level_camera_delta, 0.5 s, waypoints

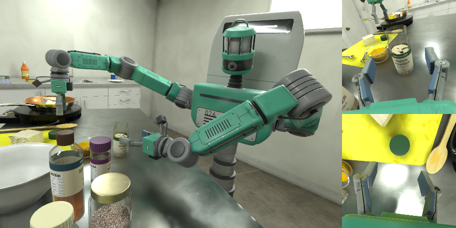R -456 234 783, 0 100 0, -35 0 94, 76. L -112 259 622, -78 8 62, 62 0 78, 88. Base. Camera 356, 2 26 97, 100 -9 0

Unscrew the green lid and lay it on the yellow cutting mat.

R500500500 L511490492500501500500 B500500500
